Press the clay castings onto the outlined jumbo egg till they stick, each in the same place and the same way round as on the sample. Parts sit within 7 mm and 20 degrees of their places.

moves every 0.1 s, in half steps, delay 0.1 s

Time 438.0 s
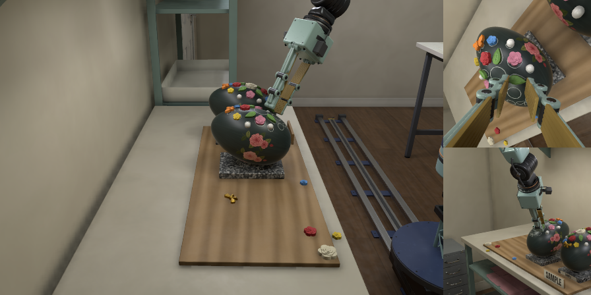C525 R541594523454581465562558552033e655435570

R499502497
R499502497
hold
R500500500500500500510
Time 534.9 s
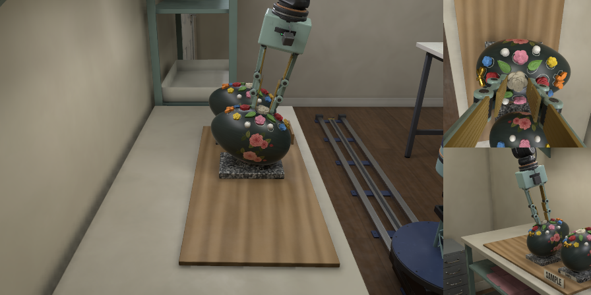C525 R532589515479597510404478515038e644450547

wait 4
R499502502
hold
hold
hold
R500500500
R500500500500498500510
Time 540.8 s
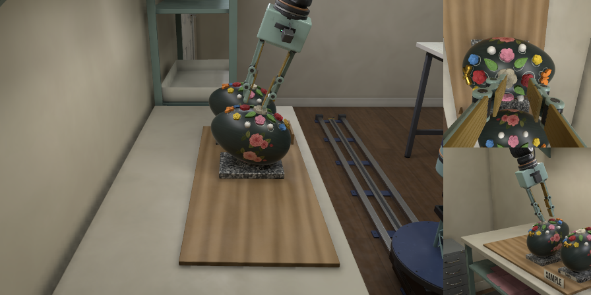C525 R527586515470595512406469514042e646448547

hold
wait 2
R500504500
hold
hold
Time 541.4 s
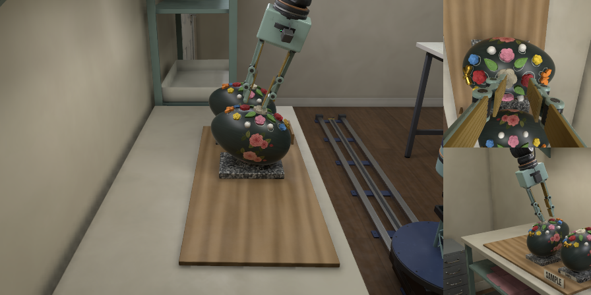C525 R527586515470595512406469514041e646448547

R499502502
hold
hold
R500502504
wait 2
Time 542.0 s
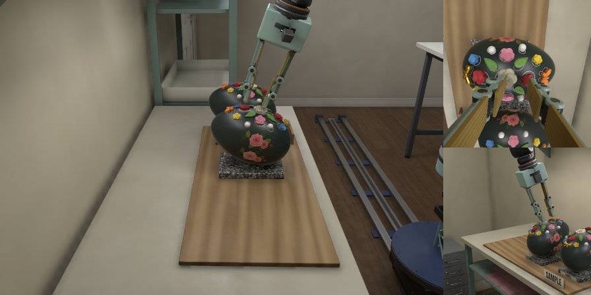C525 R527585516470595511406469514042e646448548

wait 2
R499500502
R500498500
R500496500
R501490498
R504480498
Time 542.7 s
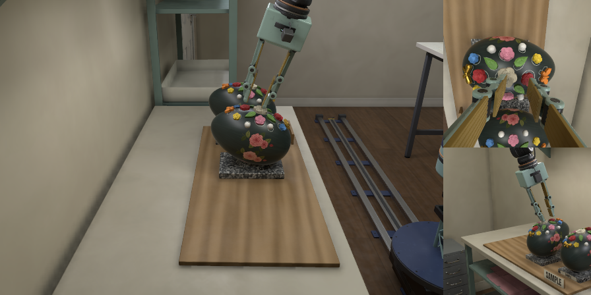C525 R527585516470595512406468514042e647447548

R507468495500500500528
R509454496498500492500
R509444496495500481500
R507444495490500473500
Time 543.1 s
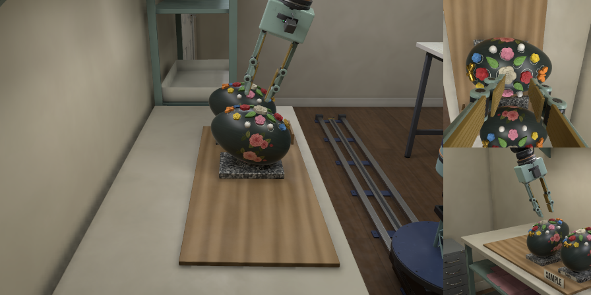C525 R528577515473596511405472514060e648445549

R506448494488500470500
R506454494488500470500
R506458494490500473500
R506466497492500482500
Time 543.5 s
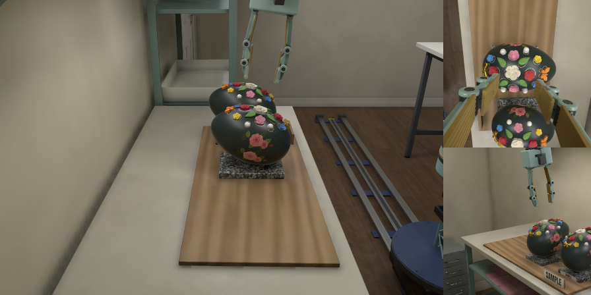C525 R530566514493600503401492515070e641450552

R506478497495500488500
R504490498
hold
hold
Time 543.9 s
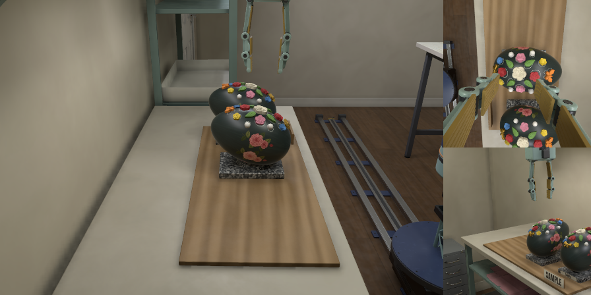C525 R531561513500600500401500515070e639452553

hold
R488508509497498501500
R476516518493494500500
R464528530487488502500
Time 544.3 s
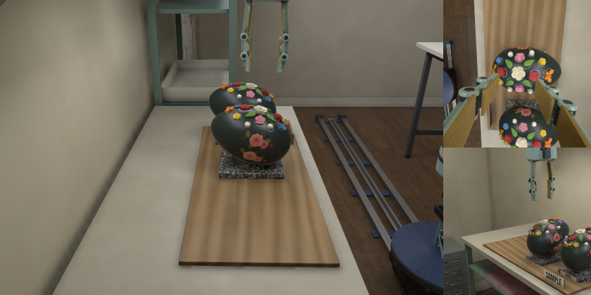C525 R528563515500600498401500513070e638453554

R458536536481482505500
R455540538477480508500
R454544536476478509500
R460552530476478509500
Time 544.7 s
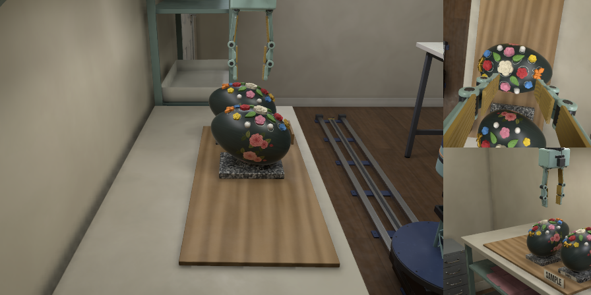C525 R519571522497599484400497499070e632456564

R464558523478482510500
R474558508486488508500
R489552496493494505500
R496536491
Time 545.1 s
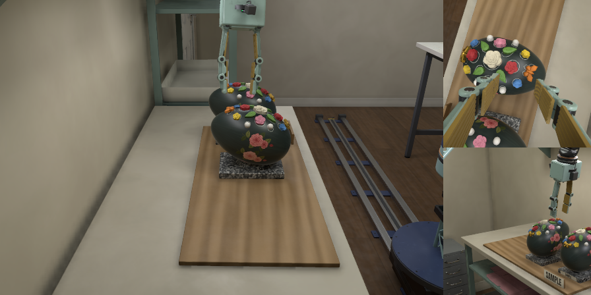C525 R514583525496596472401492489070e626461569

R499524495
R502512497
R501504498
hold
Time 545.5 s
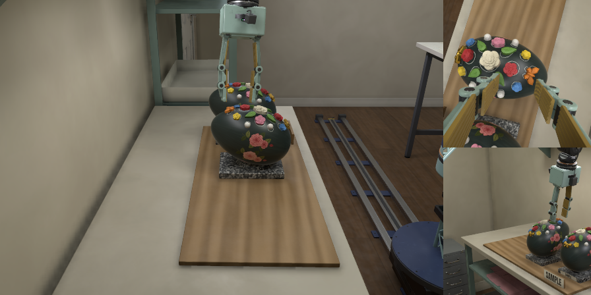C525 R513586524495596472401491489070e626462569

hold
R501504498
R499508497
R499508497
R498506499
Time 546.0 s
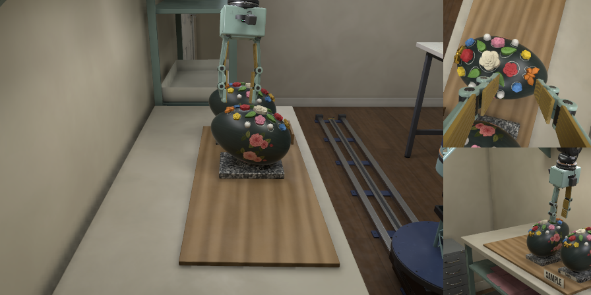C525 R513587524495596472401491489070e625462568

R501504498
hold
R501504498
hold
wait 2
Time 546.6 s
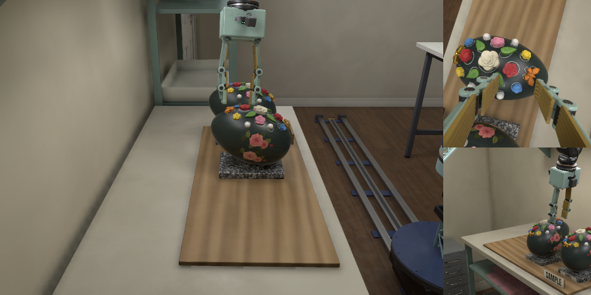C525 R513588523495596472401492489070e625463568

hold
R500504500499500502500
R500502500
hold
hold
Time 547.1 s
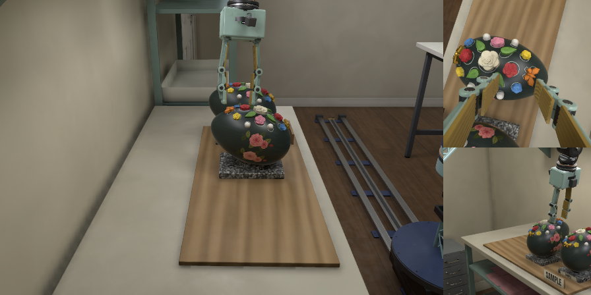C525 R513588524494596472401491489070e625462569

hold
R499502502
hold
R498504503
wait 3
R500500500
R502498501
